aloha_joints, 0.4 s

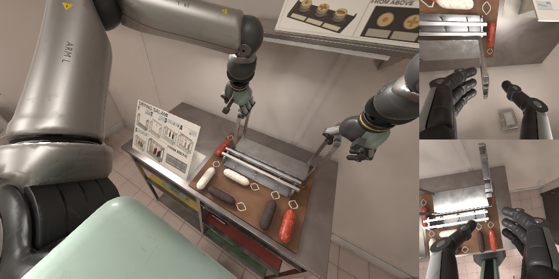R joints 129 23 -121 103 -66 8 -97, 617 -126 1222, 41 -4 -91, -9 -100 1, 46, tips 0 -33 145, 23 31 146, 0 31 146, -23 31 146. L joints 132 33 -126 105 -69 2 64, 626 241 1223, 43 16 -89, 2 98 19, 46, tips 0 33 145, 23 -31 147, 0 -31 147, -23 -31 147. Torso joints 861. Base. Camera 124 44 1589, 58 37 -72, 54 -84 0
[2.301, 0.569, -2.206, 1.839, -1.200, 0.042, 1.112, 0.36, 0.000, 0.033, 0.145, 0.023, -0.031, 0.147, 0.000, -0.031, 0.147, -0.023, -0.031, 0.147, 2.257, 0.396, -2.106, 1.798, -1.144, 0.134, -1.701, 0.37, 0.000, -0.033, 0.145, 0.023, 0.031, 0.146, 0.000, 0.031, 0.146, -0.023, 0.031, 0.146, 0.861, 0.000, 0.000, 0.000]

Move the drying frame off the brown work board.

[2.301, 0.569, -2.206, 1.839, -1.200, 0.042, 1.112, 0.37, 0.000, 0.033, 0.145, 0.023, -0.031, 0.147, 0.000, -0.031, 0.147, -0.023, -0.031, 0.147, 2.274, 0.388, -2.131, 1.794, -1.149, 0.122, -1.802, 0.37, 0.000, -0.033, 0.145, 0.023, 0.031, 0.146, 0.000, 0.031, 0.146, -0.023, 0.031, 0.146, 0.861, 0.000, 0.000, 0.000]
